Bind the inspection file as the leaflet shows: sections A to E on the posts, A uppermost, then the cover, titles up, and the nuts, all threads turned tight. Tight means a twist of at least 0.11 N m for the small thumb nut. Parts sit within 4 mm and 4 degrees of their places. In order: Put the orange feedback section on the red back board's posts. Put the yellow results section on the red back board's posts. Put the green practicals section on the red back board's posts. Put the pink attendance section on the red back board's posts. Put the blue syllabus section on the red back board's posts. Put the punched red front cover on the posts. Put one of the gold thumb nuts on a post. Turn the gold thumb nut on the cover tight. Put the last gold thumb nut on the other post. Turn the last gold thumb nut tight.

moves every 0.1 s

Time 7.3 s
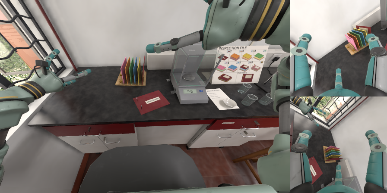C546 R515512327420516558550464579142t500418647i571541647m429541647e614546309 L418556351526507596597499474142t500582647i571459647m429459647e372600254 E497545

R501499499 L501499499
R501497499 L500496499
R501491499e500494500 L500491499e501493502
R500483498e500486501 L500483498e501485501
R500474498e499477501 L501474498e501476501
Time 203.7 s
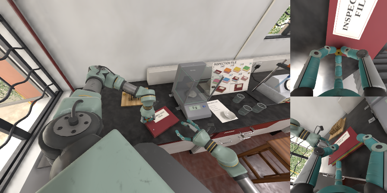C546 R560637328443515580524597499069t500492647i553528647m449530647e605619211 L504652344500600500593500463015t500515647i513491646m486492646e439569357 E543545

L500497498500575500500
L500497498500575500500e510483505
L500497498500575500500i484514489
L500497499500575501500
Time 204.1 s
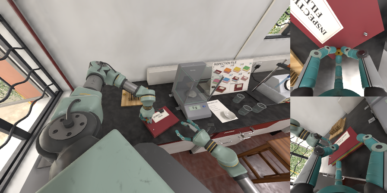C546 R560637327443515580524597499069t500492647i553528647m449530647e605619211 L504652344500600500534500406015t500515647i513492646m486492646e441564359 E543545

L500497499500574501500
L499497499500574501500
L499497499500575500500
L499497498500575500500
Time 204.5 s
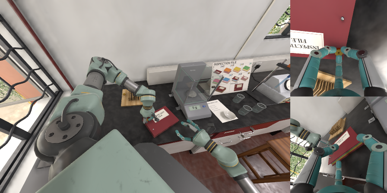C546 R560637328443515580524597499069t500492647i553528647m449530647e605619211 L504652344500600500452500412015t500515647i513492646m485493646e444560360 E543545

L500497498500575500500
L500497498500571500500
L500497499500551500500
L500497499500529500500i486512490m521506489
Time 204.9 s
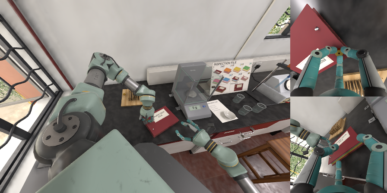C546 R560637328443515580524597499069t500492647i553528647m449530647e605619211 L504652344500600500406500465015t500515646i511493645m482495646e446555361 E543545

hold
hold
hold
Li488512490m523504489
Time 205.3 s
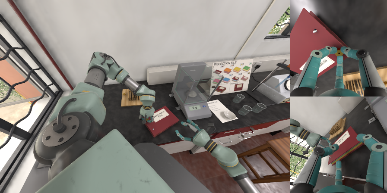C546 R560637328443515580524597499069t500492647i553528647m449530647e605619211 L504652344500600500405500470015t500515646i511493645m482494646e447555361 E543545

hold
hold
hold
L501497498501498500500t499488494i490509493m516506492
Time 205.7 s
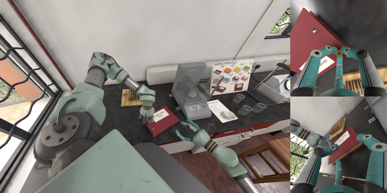C546 R560637327443515580524597499069t500492647i553528647m449530647e605619211 L504652344500600500405500470015t500515646i511494645m483494646e447555361 E543545

L501497498501494500500t500496498i497503498m506501498
L500498498500487500500t500501500i500499500m499500500
L500498499500477500500t500502500i502499500m499499500
L500498499500459500500t500503500i503498500m498498500
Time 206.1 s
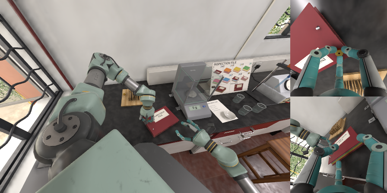C546 R560637328443515580524597499069t500492647i553528647m449530647e605619211 L504652344500600500411500454019t500517647i513493646m481493647e446556361 E543545

L500498499500443500500t500504500i503498500m497498500e494509499
L499499499500431500500t500506500i506496501m496496500
L499499499500430500500m497496500
L499499499500448500500m500497500
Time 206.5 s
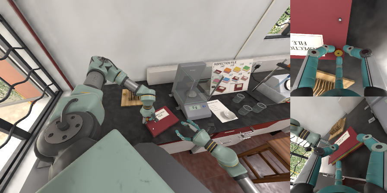C546 R560637328443515580524597499069t500492647i553528647m449530647e605619211 L504651345500600500465500406030t500523647i518490646m477489647e444559360 E543545

Li502498500m502499500
hold
Li501499500
hold
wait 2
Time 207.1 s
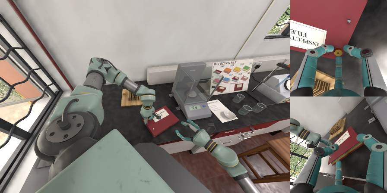C546 R560637328443515580524597499069t500492647i553528647m449530647e605619211 L504651345500600500480500402031t500524647i520488646m479488647e443561360 E543545

hold
L499499498
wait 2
Lt500495500i496502500m505502500
hold
L500499498500501500500t500495500i496503500m505502500
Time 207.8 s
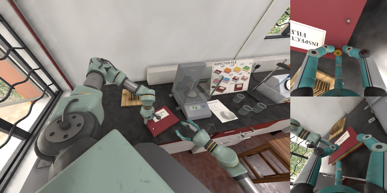C546 R560637328443515580524597499069t500492647i553528647m449530647e605619211 L504651345500600500480500402024t500519647i517490646m483490647e443561360 E543545

L500498498500503500500t500495500i496503500m505503500
L500498498500506500500t500495500i496503500m500501500
L500498498500509500500t500495500i501500500
L500499498500515500500t500495500i501500500m500500499
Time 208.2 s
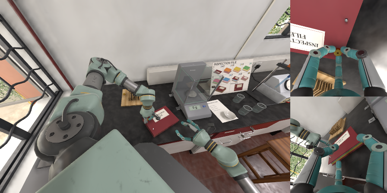C546 R560637328443515580524597499069t500492647i553528647m449530647e605619211 L504651344500600500473500404019t500514647i516491647m483490647e443560360 E543545

L500499499501522500500t500499500i498501499m503501499
L501499499501532500500t500495497i491505496m510506496
L501499499501540500500t500491494i485509492m516509492
L501498499500545500500t500487493i483510491m519510490
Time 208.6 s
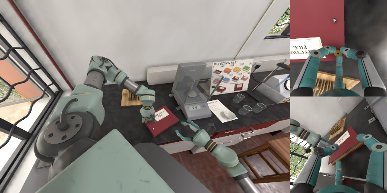C546 R560637328443515580524597499069t500492647i553528647m449530647e606619211 L504652344500600500440500420015t500513646i513491646m483493647e444559360 E543545

L500498499500547500500t500487493m520508489
L500498499500548500500i487511492m521505490
L500498499500546500500t500486492i486514490m524503488
L501498499500534500500i487517489m524501489
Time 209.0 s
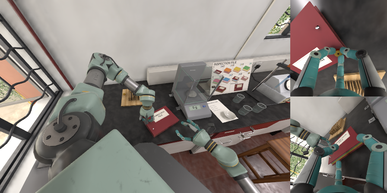C546 R560637328443515580524597499069t500492647i553528647m449530647e606619211 L503652344500600500408500460015t500512646i511489646m482498646e446556361 E543545

Lm525499489
Li487518489m526498489
hold
Lt499490495i484511490m526498489
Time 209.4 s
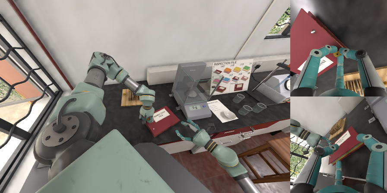C546 R560637328443515580524597499069t500492647i553528647m449530647e606619211 L504652344500600500405500470012t500510644i513495645m483496646e447555361 E543545

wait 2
Lt500495498i491505496m513502495
Lt500500499i500501500m500501500
Lt500502500i501500500m499499500
Lt500503500i503499500m498498500
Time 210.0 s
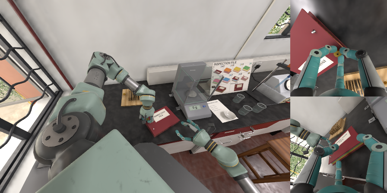C546 R560637328443515580524597499069t500492647i553528647m449530647e605619211 L504652344500600500405500470016t500512645i514494646m480497647e447555361 E543545

Lt500503499i503498499m498497499
Lt500509500i507495500m495493500
Lt500510501m495492500
Li504495501m497492500
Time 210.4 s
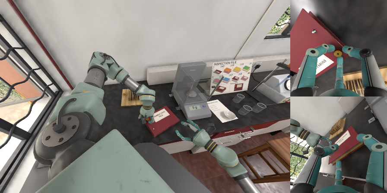C546 R560637328443515580524597499069t500492647i553528647m449530647e605619211 L504652344500600500404500470031t500521645i520490646m476490646e447555361 E543545

Lt500505501i502497501m501496500
Lm503499500
L499497498m503500500
L500495498
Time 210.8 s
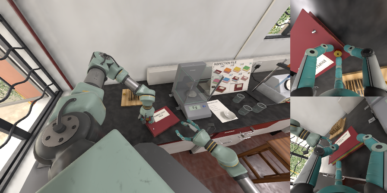C546 R560637328443515580524597499069t500492647i553528647m449530647e605619211 L504651344500600500405500470034t500525646i521488646m478488646e447555361 E543545

L500489499
L500482500
L496478506500496500500
L490480515500490500500
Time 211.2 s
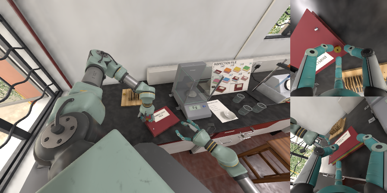C546 R560637328443515580524597499069t500492647i553528647m449530647e605619211 L503646346500600500405500468033t500525646i521488646m478488646e445552361 E543545

L482486529500481501500
L475493543500472500500e472495492
L469498553500466500500e470499491
L465500557501463500500
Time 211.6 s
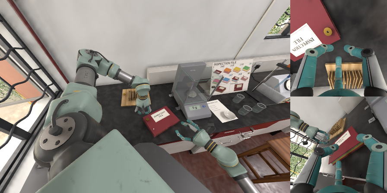C546 R560637328443515580524597499069t500492647i553528647m449530647e605620211 L495645360500600500419500441033t500525646i521488646m478488646e435551358 E543545

L463500558501462500500
L462500557501462500500
L462499557500461500500
L461498556500461500500
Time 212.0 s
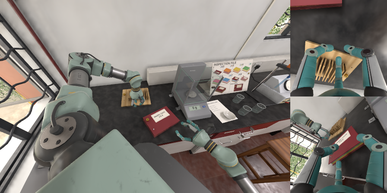C546 R560638328443515580524597499069t500492647i553528647m449530647e605620211 L483646379500600500452500412033t500525646i521488646m478488646e427552354 E543545

L460498555500460500500
L459497555501460500500
L458497554501460501500
L457496553501460501500
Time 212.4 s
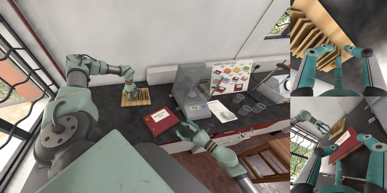C546 R560638328443515580524597499069t500492647i553528647m449530647e605620211 L469645397500600499496499400033t500525646i521488646m478488646e424554353 E543545

L456496551501460500500
L456495550501460500500
L460495544501464500500
L468495534501471500500
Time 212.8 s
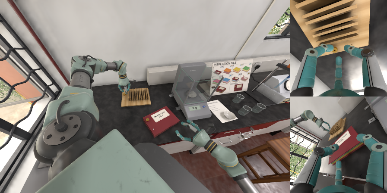C546 R560638327443515580525597499069t500492647i553528647m449530647e605620211 L455645414500600499539499408033t500525646i521488646m478488646e428556355 E543545

L478496522501481500500
L489496511501490500500
hold
hold
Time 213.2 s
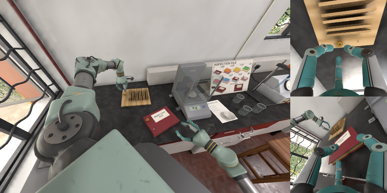C546 R560638327443515580524597499069t500492647i553528647m449530647e605620211 L451644418501600500550500414033t500525646i521488646m478488646e430558356 E543545

hold
L500498498
hold
L500501497
L500505497500500501500
L500511496
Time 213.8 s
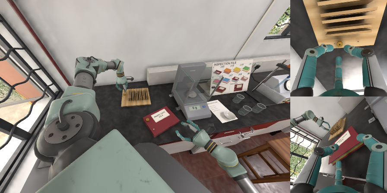C546 R560638327443515580524597499069t500492647i553528647m449530647e605620211 L451645418500600500550500414033t500525646i521488646m478488646e431558356 E543545

L501518496
L500522496
L500523497
L500520497
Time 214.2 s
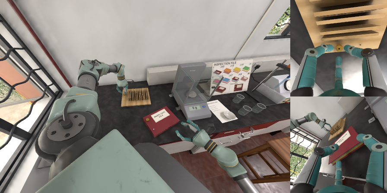C546 R560638327443515580524597499069t500492647i553528647m449530647e605620211 L451653418499600500550500414033t500525646i521488646m478488646e433562356 E543545

L500516498
L500511498
L500507498
L501504498
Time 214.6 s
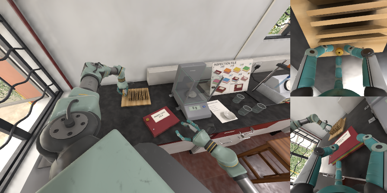C546 R560638327443515580524597499069t500492647i553528647m449530647e605620211 L451657418500600500550500414033t500525646i521488646m478488646e435565357 E543545

hold
hold
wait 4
L500497497
hold
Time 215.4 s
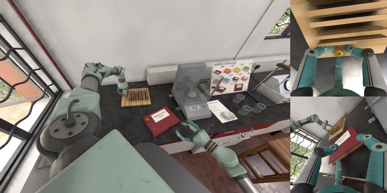C546 R560638327443515580524597499069t500492647i553528647m449530647e605620211 L451658418500600500550500414033t500525646i521488646m478488646e435566357 E543545

hold
hold
Lt500497500i497502500m503502500
Lt500496500i496502500m504502500
Li496502500
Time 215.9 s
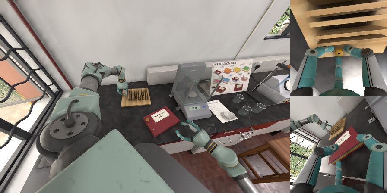C546 R560638327443515580524597499069t500492647i553528647m449530647e605620211 L451658417500600500550500414029t500522646i520489647m480489646e435565357 E543545

Lt500496500i496502500m504502500
Lt500496500i496502500m504502500
Lt500496500i496502500m504502500
Lt500496500i496502500m504502500
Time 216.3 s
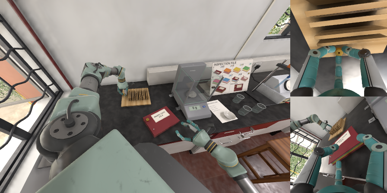C546 R560638327443515580524597499069t500492647i553528647m449530647e605620211 L451658417500600500550500414020t500518646i515491647m484491647e435565357 E543545

Lt500496500i496502500m500501500
Lt500498499i497502498m503502498
Lt500493496i490506494m510506494
Lt500490495i487508492m515509492
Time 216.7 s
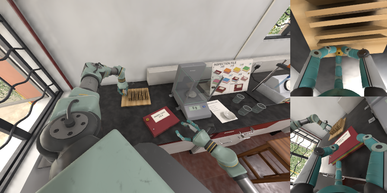C546 R560638327443515580524597499069t500492647i553528647m449530647e605620211 L451658417500600500550500414016t500516646i513493646m485491646e435565357 E543545

Lm514508493
Lt500491496i488506494
hold
L500497498
L500496498
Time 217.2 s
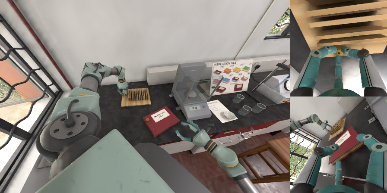C546 R560638327443515580524597499069t500492647i553528647m449530647e605620211 L451658417500600500550500414016t500516646i513493646m486491646e435565357 E543545

L500494498
L500489498
L500484497
L500477498
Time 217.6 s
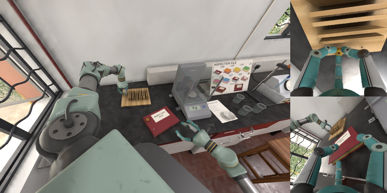C546 R560638327443515580524597499069t500492647i553528647m449530647e605620210 L451655417500600500550500413016t500516646i513493646m486491646e434564356 E543545

L500472497500498500500
L504469492500493500500e490480498
L509469485500485500500
L517475474500471500500
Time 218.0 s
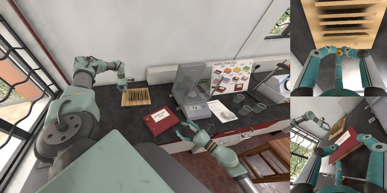C546 R560637327443515580524597499069t500492647i553528647m449530647e605619210 L453645415500600500558500419016t500516646i513493646m486491646e430557355 E543545

Re500500502 L524481464500459500500e477493490
L529487456500450500500e477499489
L531490453501446500500t500489495i486506493m514509492
L533492452501444500500t500488494i484507491m516510490
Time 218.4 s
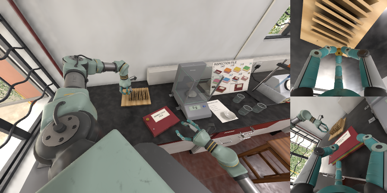C546 R560637327443515580524597499069t500492647i553528647m449530647e606619211 L462641402499600500592501461015t500516646i513493646m485492646e421555352 E543545

L534492451500443500500t500487493i483508490m518511489
L535493451500442499500t500487493
L535494450500441499500
L535495450500440499500
